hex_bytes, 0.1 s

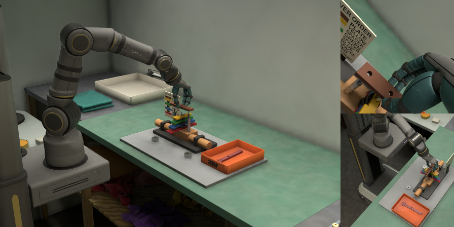R 38 549 1602, -1 100 0, 77 1 64, 19, tips 13 23 104, 20 54 105, 5 54 105. Base. Camera 711, 0 34 94, 100 1 0

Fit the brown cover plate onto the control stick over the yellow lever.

8008008007FA7F780BF34800800800800800800800800800800800800
